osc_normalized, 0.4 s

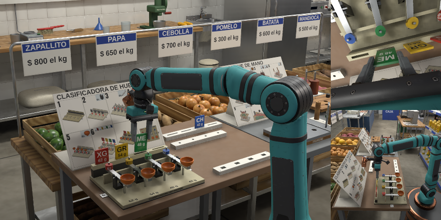R 611 260 126, 0 7 -100, -13 99 7, 51. Camera -842 872 767, 85 -42 -32, -44 -90 0

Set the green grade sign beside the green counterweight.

[0.003, 0.004, -0.025, 0.000, 0.000, 0.000, 0.26]
